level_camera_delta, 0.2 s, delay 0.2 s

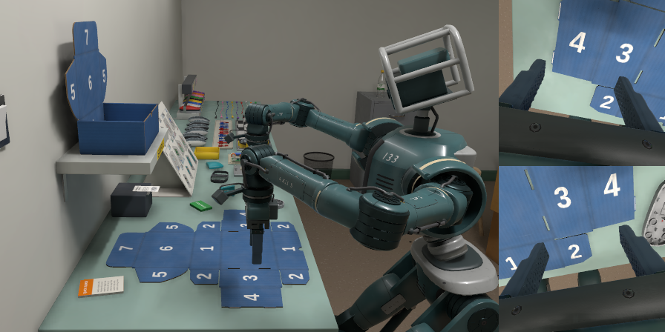R 32 491 1395, 0 100 1, -5 -1 100, 81. L 26 507 983, 0 100 -1, -5 1 100, 79. Base. Camera 627, 1 30 95, 100 -2 0

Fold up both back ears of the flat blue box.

R444519550503501501442 L463507499498501500442 B500500500
